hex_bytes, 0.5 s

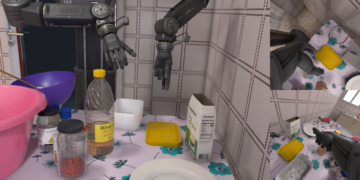R -30 185 852, 36 93 4, 13 0 -99, 0, tips 54 80 67, 19 68 88, 5 70 93, -11 66 88, -27 58 76. L 121 246 894, -10 64 -76, -8 -77 -64, 60, tips 13 -3 104, 20 -75 105, 5 -76 105, -8 -33 55, -18 -33 50. Camera 1194, 1 30 95, 100 -3 0

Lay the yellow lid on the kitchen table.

done
